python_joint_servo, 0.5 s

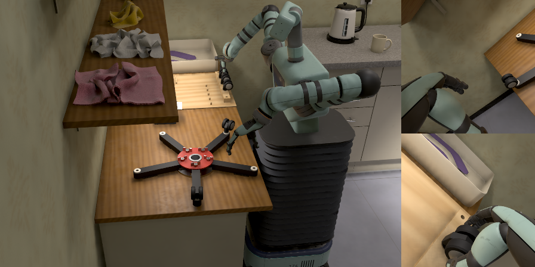R joints 74 124 -115 112 61 -56 141, 247 -669 75, 8 -2 -100, -1 -100 2, 58, tips 13 4 104, 20 74 105, 5 74 105. L joints 63 142 -57 125 -82 51 -172, 360 469 312, 0 0 -100, -98 -18 0, 81, tips 13 10 103, 18 -89 104, 3 -90 105. Torso joints 213. Base. Camera 629 1634 1123, -9 -84 -54, -99 11 0
right.servo_j([1.296, 2.169, -2.005, 1.952, 1.072, -0.974, 2.454])
right.gripper.move(0.058)
right.move_thumb(0.013, 0.004, 0.104)
right.move_index(0.020, 0.074, 0.105)
right.move_middle(0.005, 0.074, 0.105)
left.servo_j([1.101, 2.472, -0.993, 2.181, -1.431, 0.893, -3.004])
left.gripper.move(0.081)
left.move_thumb(0.013, 0.010, 0.103)
left.move_index(0.018, -0.089, 0.104)
left.move_middle(0.003, -0.090, 0.105)
torso.move(0.213)
base.move(0.000, 0.000, 0.000)

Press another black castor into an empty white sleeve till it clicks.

right.servo_j([1.296, 2.169, -2.004, 1.953, 1.074, -0.976, 2.454])
right.gripper.move(0.038)
right.move_thumb(0.013, 0.013, 0.104)
right.move_index(0.020, 0.063, 0.105)
right.move_middle(0.005, 0.064, 0.105)
left.servo_j([1.101, 2.471, -0.993, 2.181, -1.432, 0.893, -3.003])
left.move_middle(0.003, -0.089, 0.105)
